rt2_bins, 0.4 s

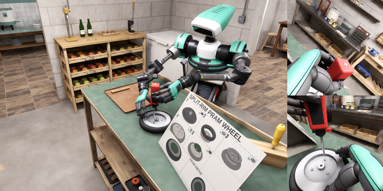R 758 -65 876, 10 63 -77, 99 0 13, 96, tips 15 -12 123, 21 106 124, 4 106 125, -13 107 122, -28 105 102. L 804 -11 1039, 41 -85 -33, -90 -44 0, 36, tips 15 -20 124, 20 -70 126, 4 -70 125, -13 -71 121, -28 -67 109. Base. Camera 1588 462 1523, -72 -50 -48, -57 82 0

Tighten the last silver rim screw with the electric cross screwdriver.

0 128 128 118 128 128 128 0 128 128 128 128 128 128 128 128 128 128 128 128 128 128 128 128 128 128 128 128 128 200 128 128 128 128 128 128 128 128 128 128 128 128 128 128 128 128 128 128
